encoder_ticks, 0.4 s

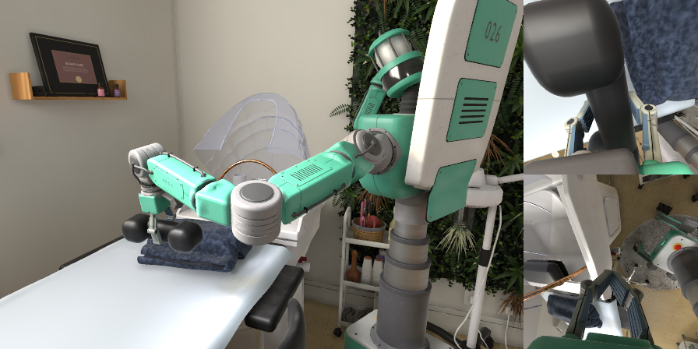R joints 147 -3 27 130 -15 -2 117, 391 -90 279, 19 31 -93, -96 -13 -24, 0. L joints 146 107 49 91 -93 -100 20, 332 693 282, 10 -16 -98, 49 -85 19, 49. Torso joints 237. Base. Camera -500 1003 637, 77 -60 -22, -61 -79 0
3720,2018,2350,3525,1876,2027,3384,0,3710,3268,2607,3083,990,913,2273,49,237,0,0,2048

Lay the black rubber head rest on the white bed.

3576,1975,2337,3583,1958,2366,3414,0,3639,3303,2633,2967,960,963,2119,41,237,0,0,2048
